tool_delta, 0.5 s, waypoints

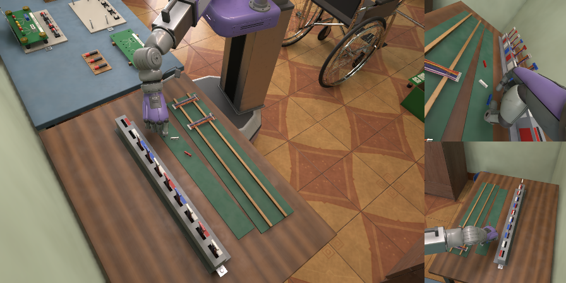R -109 766 587, 0 100 -4, 24 -4 -97, 10, tips 17 27 104, 17 68 106, 7 37 86, -9 31 78, -18 32 70. Base. Camera 1593, 6 81 58, 100 -7 0

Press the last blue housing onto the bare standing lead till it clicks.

R500499513500500497501t500501500i500499500m500500500r500500499l500500500 B500500500
